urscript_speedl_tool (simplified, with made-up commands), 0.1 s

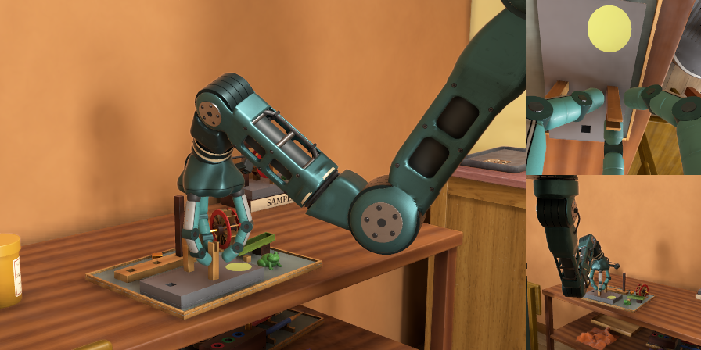R -75 344 1073, 2 100 -2, 41 -3 -91, 22, tips 0 -19 152, 17 10 151, -16 9 152. Camera 412, 0 21 98, 100 0 0

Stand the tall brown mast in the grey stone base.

speedl(in_tool([0.000, 0.000, 0.000, 0.00, 0.00, 0.00]), a=5)
rq_move(208)
set_thumb([0.000, -0.001, 0.010])
set_index([0.000, 0.000, 0.000])
set_middle([0.000, 0.000, 0.000])
